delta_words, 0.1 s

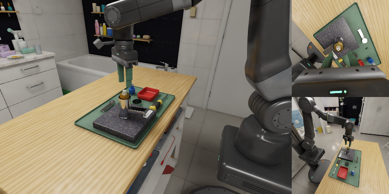R -73 234 569, 0 100 0, -58 0 81, 48. Base. Camera 419, 1 47 88, 100 -3 0

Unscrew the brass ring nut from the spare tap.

R left 3 down 7 near 9 cw 2 B500500500
